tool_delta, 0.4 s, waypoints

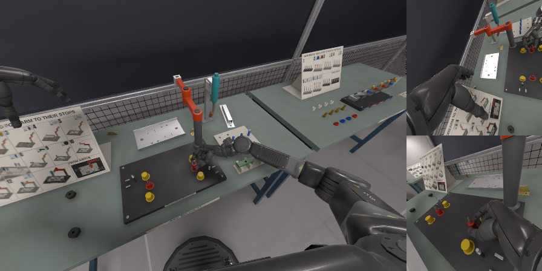R -32 561 346, -62 59 -51, -63 2 78, 4, tips 15 36 124, 15 65 124, 6 45 63, -10 43 56, -22 41 51. L -427 242 317, 0 100 0, -44 0 -90, 96, tips 15 12 123, 21 -106 124, 4 -106 125, -13 -107 122, -28 -104 102. Base. Head -9 47. Camera 613, 0 73 68, 100 0 0

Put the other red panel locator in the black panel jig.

R495500504500500499496t502512496i502489497m500500500r500499500l500500500 L500500500500500500500
